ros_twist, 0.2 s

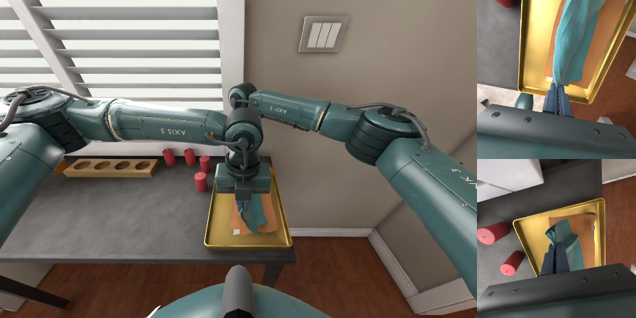R 545 -12 100, 0 0 -100, -1 -100 0, 2. L 356 -10 100, 0 -1 -100, -1 -100 1, 2. Base. Head 0 38. Camera 116 0 436, 79 0 -62, 0 -100 0

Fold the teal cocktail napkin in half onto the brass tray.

right_twist: {linear: {x: 0.000, y: 0.042, z: -0.014}, angular: {x: 0.00, y: 0.00, z: 0.00}}
right_gripper: {position: 0.000}
left_twist: {linear: {x: 0.000, y: 0.042, z: -0.015}, angular: {x: 0.00, y: 0.00, z: 0.00}}
left_gripper: {position: 0.002}
cmd_vel: {linear: {x: 0.000, y: 0.000}, angular: {z: 0.00}}
head: {pan: 0.00, tilt: 0.00}
